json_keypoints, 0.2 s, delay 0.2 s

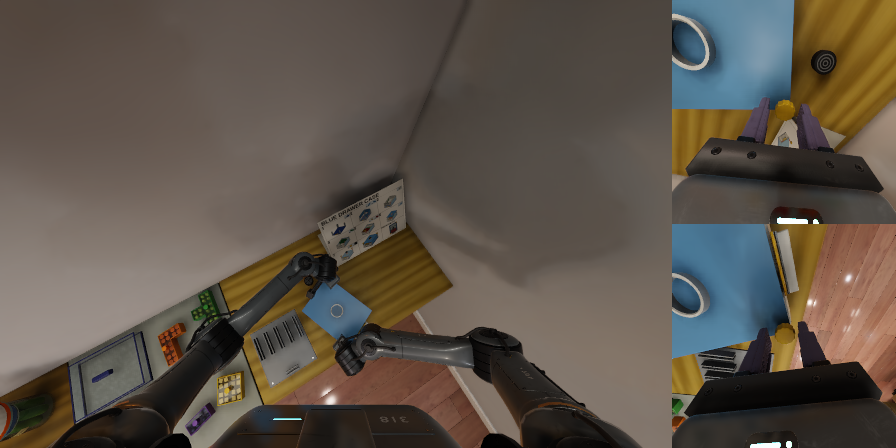R 99 -40 917, 1 0 -100, -65 -76 -1, 39. L 342 34 918, -1 0 -100, 73 69 0, 40. Base. Head 0 69. Camera 216 0 1846, 36 0 -93, 0 -100 0
{"right": {"points": [98.6, -39.9, 1037.4, 118.5, -17.1, 917.6, 80.0, -62.0, 917.3]}, "left": {"points": [343.2, 33.9, 1038.3, 363.9, 55.0, 918.3, 320.6, 13.8, 918.4]}, "base": [0.0, 0.0, 0.000], "head": [0.000, 1.198]}

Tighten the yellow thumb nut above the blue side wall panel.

{"right": {"points": [99.3, -40.0, 1037.3, 98.1, -30.2, 917.3, 101.7, -50.0, 917.4]}, "left": {"points": [343.1, 34.0, 1038.0, 341.8, 43.9, 918.0, 343.3, 23.9, 918.0]}}
